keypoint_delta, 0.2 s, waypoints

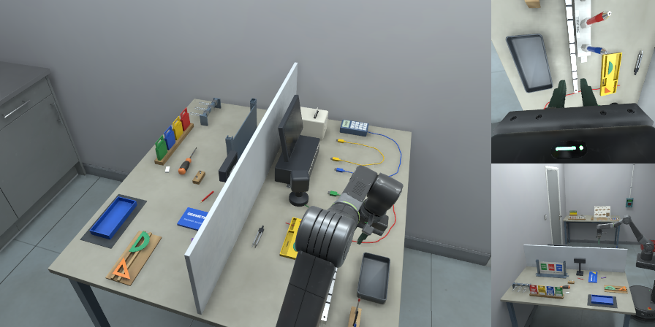R 300 985 807, -23 97 8, -91 -25 32, 26. Base. Camera 1162, -3 64 77, 100 4 0

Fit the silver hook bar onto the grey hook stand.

R484559505502500498502500498
